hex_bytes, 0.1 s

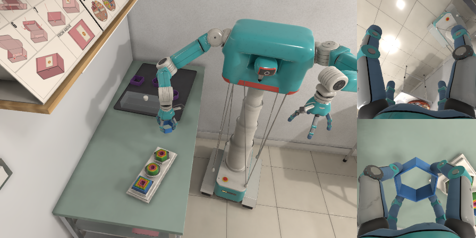R -54 964 946, 0 100 -1, -45 -1 -89, 62, tips 0 -38 123, 38 0 123, 0 37 123, -38 0 123. L 529 706 710, 0 100 0, -95 0 33, 126, tips 0 73 123, 73 0 123, 0 -73 123, -73 0 123. Base. Camera 1929, 1 69 72, 100 -1 0

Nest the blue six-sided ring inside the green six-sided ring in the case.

84390B7FB7F78027769EE800800800800800800800800800800800800800800800800800800000800800800800800800800800800800800800800800800
